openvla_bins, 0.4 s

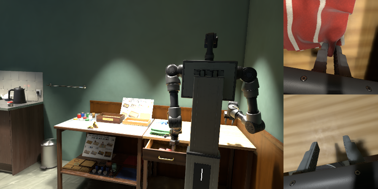R 801 263 1802, 9 83 55, 97 6 -24, 48. L 287 516 1783, -5 98 19, 46 -15 88, 14. Base. Camera 1423, 3 -99 -12

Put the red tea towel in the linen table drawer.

128 128 128 128 128 128 112 127 138 130 128 128 128 24 128 128 128
